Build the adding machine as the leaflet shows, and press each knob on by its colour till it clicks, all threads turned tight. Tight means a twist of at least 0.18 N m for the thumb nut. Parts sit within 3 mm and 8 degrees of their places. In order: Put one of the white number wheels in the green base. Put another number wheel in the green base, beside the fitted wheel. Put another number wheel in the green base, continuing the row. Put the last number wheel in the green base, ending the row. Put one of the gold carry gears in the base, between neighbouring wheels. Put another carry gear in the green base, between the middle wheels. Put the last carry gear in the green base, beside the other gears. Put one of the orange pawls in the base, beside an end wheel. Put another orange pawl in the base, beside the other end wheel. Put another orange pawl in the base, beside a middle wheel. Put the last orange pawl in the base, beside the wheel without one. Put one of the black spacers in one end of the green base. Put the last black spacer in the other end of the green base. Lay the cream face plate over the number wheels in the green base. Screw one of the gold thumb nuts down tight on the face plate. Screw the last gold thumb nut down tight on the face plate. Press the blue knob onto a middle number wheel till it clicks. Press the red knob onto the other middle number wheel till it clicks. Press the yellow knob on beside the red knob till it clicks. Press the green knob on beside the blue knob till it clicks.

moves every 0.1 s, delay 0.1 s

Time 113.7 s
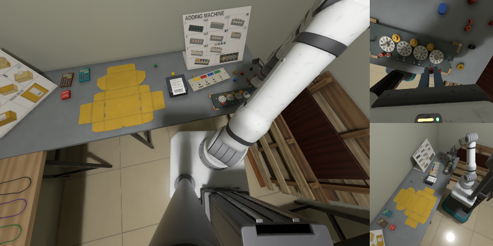C570 R596654355499600501583500556011e565520310

R500507498499499500500
hold
hold
hold
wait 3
R500505501500500499500
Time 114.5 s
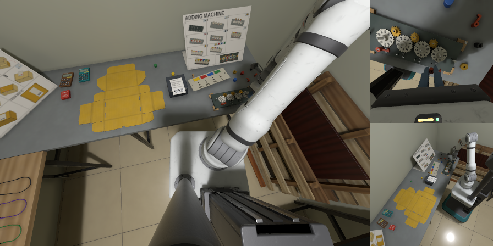C570 R596656354499600500582501557011e566521311

R499511501501499499500
R499513500
R500512500
R500509500
R500505501
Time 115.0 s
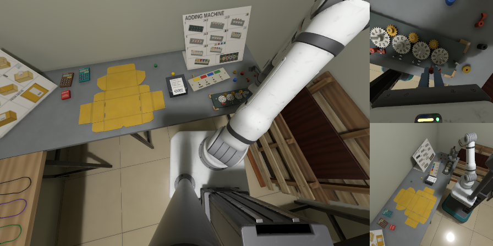C570 R596662354500600501582500558011e568524315

R500504500
R500504499
hold
R500501500
hold
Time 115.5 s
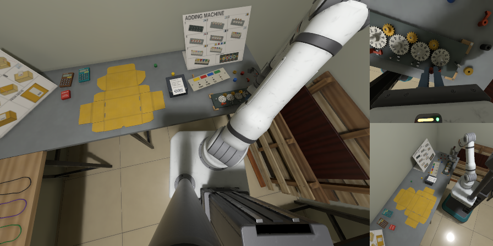C570 R596664354500600501582499558011e569524315

hold
R500502500
R500505500
R500505501
R500504501
hold
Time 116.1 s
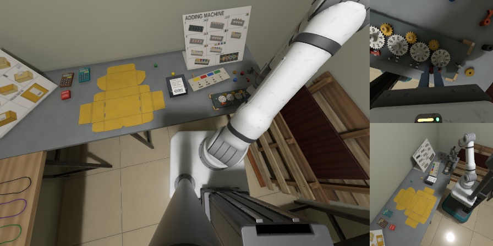C570 R596666354500600501582500558011e569525317

R500501500
hold
hold
R500500500500500500510
hold
hold
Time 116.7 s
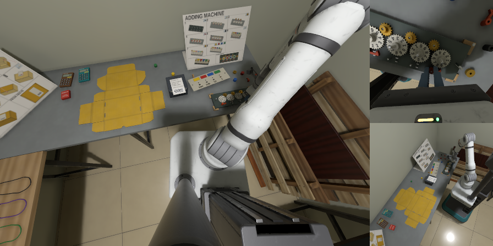C570 R596666354500600501582499558018e570526317

hold
hold
hold
R500494500
R500487500
R500477502500501500500
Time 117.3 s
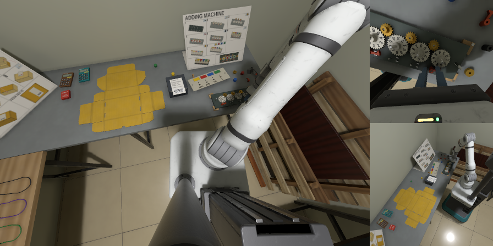C570 R596665354500600501582500558021e569525316

R502470507500502500508
R506471521500506500500
R511478536499511500500
R514488545499513500500
R514496547500514500500
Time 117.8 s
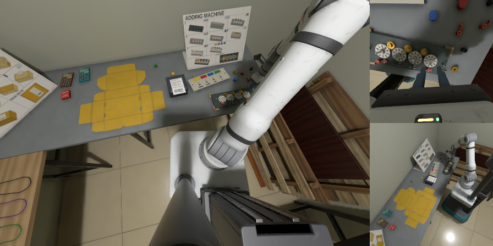C570 R600651366500600500588500547029e565522313

R513502547500514500500
R514506546500514500500
R512514541501512500500
R510521532501509500500
R506524520500506500500
